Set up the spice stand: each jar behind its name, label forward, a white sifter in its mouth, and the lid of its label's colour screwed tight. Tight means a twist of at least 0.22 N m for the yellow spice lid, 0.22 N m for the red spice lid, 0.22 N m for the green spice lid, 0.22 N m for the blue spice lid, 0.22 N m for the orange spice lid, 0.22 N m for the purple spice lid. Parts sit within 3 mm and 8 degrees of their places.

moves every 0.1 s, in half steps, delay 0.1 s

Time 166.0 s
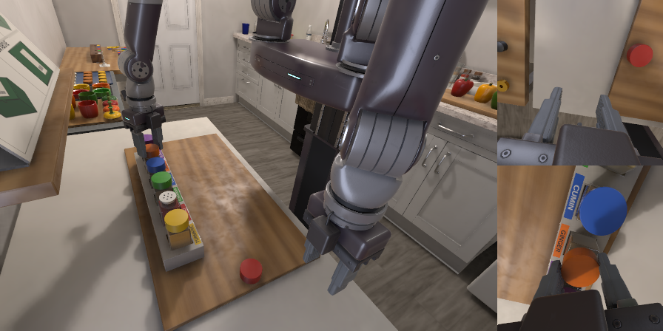C534 R440593402500600501421501438046e464472420 L539582306500600500453500588047e544456322

R500502502500618500500
R500502502500618500500
R500502502498618500500
R499502504498620500500
R499502504500620500500
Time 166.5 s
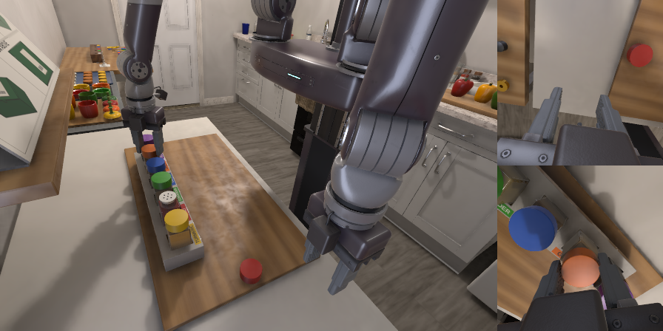C534 R440593402501600501405500532046e463472421 L539582306500600500453500588047e544456322

R502502502500620500500
R502502502500618500500
R501502504500618500500
R501502504500618500500
R501502504500620500500
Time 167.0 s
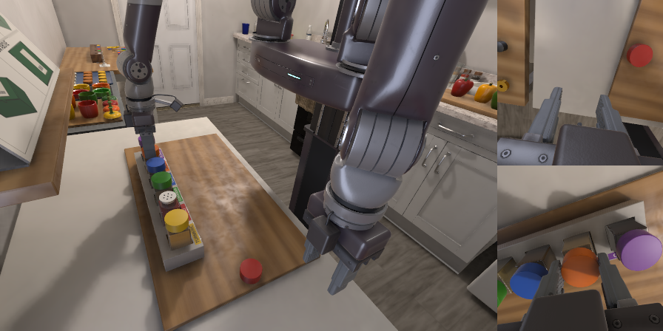C534 R440593402501600501487499599046e463473421 L539582306500600500453500588047e544456322

R501502504500620500500
R501502504500620500500
R501502504500618500500
R501502504500618502500
R501502504500618502500
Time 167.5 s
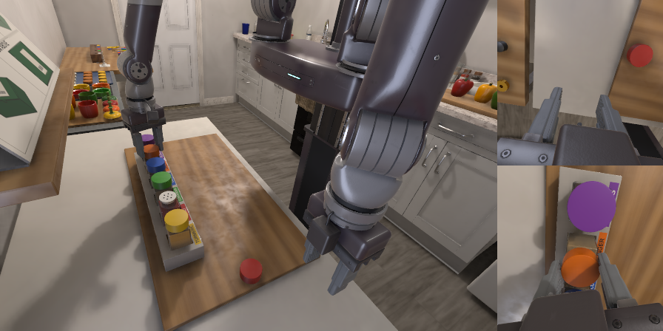C534 R440593402501600500589499545046e464473421 L539582306500600500453500588047e544456322

R502502502500618500500
R502502502500618500500
R502502502500614502500
R502502502500592502500
R501502504500562500511
